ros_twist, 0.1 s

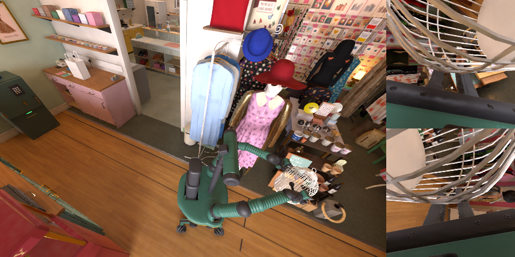R 708 -137 625, 87 11 -48, 47 8 88, 22. L 694 114 626, 88 0 -48, -48 3 -88, 23. Base. Camera -181 -548 1675, 0 71 -70, 100 5 5

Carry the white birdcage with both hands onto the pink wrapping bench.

right_twist: {linear: {x: 0.000, y: 0.000, z: 0.000}, angular: {x: 0.00, y: 0.00, z: 0.00}}
right_gripper: {position: 0.022}
left_twist: {linear: {x: 0.000, y: 0.000, z: 0.000}, angular: {x: 0.00, y: 0.00, z: 0.00}}
left_gripper: {position: 0.022}
cmd_vel: {linear: {x: -0.259, y: 0.094}, angular: {z: -0.16}}
